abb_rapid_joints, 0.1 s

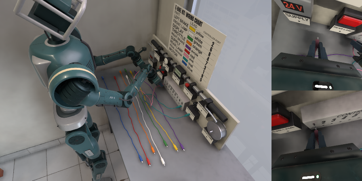R joints 41 -13 -45 54 -5 -68 48, 601 54 42, 58 -1 -82, 1 -100 1, 12. L joints 20 19 -19 99 13 -78 21, 556 229 79, 57 1 -82, 0 -100 -1, 11. Torso joints 508. Base. Camera 89 -765 908, 26 67 -70, 93 -36 0
T_ROB_R: MoveAbsJ [41.4,-13.0,-44.8,53.7,-5.5,-67.7,47.5], vmax, fine, tool0;
T_ROB_R: g_MoveTo 11.7;
T_ROB_L: MoveAbsJ [19.9,19.5,-18.9,98.6,12.7,-78.3,20.8], vmax, fine, tool0;
T_ROB_L: g_MoveTo 11.3;
Set_torso [507.8];
Set_base [0.0,0.0,0.0];

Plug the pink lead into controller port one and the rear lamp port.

T_ROB_R: MoveAbsJ [42.4,-13.5,-44.4,51.7,-5.2,-66.7,47.3], vmax, fine, tool0;
T_ROB_R: g_MoveTo 0.4;
T_ROB_L: g_MoveTo 0.0;
